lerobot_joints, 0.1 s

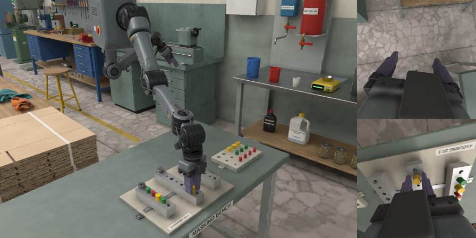R joints -2 39 93 42 -1 -81 -20, 17 -837 883, 0 0 -100, -95 -33 0, 28. L joints -9 -5 4 135 -45 -92 38, 430 202 1084, 57 0 -83, 0 -100 0, 94. Torso joints 577. Base. Camera -405 -1616 1526, 40 83 -39, 90 -44 -2
{"right_j1.pos": -2.0, "right_j2.pos": 39.3, "right_j3.pos": 92.9, "right_j4.pos": 41.9, "right_j5.pos": -0.7, "right_j6.pos": -81.0, "right_j7.pos": -20.5, "right_grip.pos": 30, "left_j1.pos": -9.3, "left_j2.pos": -5.3, "left_j3.pos": 4.1, "left_j4.pos": 135.2, "left_j5.pos": -45.0, "left_j6.pos": -91.7, "left_j7.pos": 38.5, "left_grip.pos": 100, "t1.pos": 577.2, "forward.pos": 0.0, "left.pos": 0.0, "turn_left.pos": 0.0}

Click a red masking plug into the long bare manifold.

{"right_j1.pos": -1.9, "right_j2.pos": 38.4, "right_j3.pos": 92.8, "right_j4.pos": 44.8, "right_j5.pos": -0.7, "right_j6.pos": -83.1, "right_j7.pos": -20.4, "right_grip.pos": 30, "left_j1.pos": -9.3, "left_j2.pos": -5.3, "left_j3.pos": 4.1, "left_j4.pos": 135.2, "left_j5.pos": -45.0, "left_j6.pos": -91.7, "left_j7.pos": 38.5, "left_grip.pos": 100, "t1.pos": 577.2, "forward.pos": -0.1, "left.pos": 0.0, "turn_left.pos": 0.0}
